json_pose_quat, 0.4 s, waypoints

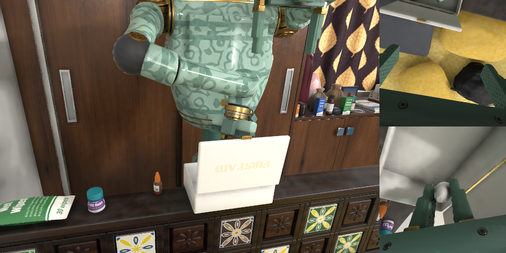R 366 -88 104, 26 -26 -93, 71 71 0, 21. L 453 -19 404, 0 0 -100, 0 100 0, 110. Camera 913 -318 427, -91 21 -36, 22 97 2
{"right": {"position": [0.366, -0.088, 0.104], "rotation": [0.171, 0.376, 0.908, -0.071], "gripper": 0.021}, "left": {"position": [0.453, -0.019, 0.404], "rotation": [0.001, 0.001, -1.000, 0.000], "gripper": 0.110}}

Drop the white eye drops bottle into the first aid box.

{"right": {"position": [0.369, -0.043, 0.057], "rotation": [0.218, 0.370, 0.899, -0.084], "gripper": 0.000}, "left": {"position": [0.453, -0.020, 0.405], "rotation": [0.000, 0.001, -1.000, 0.000]}}
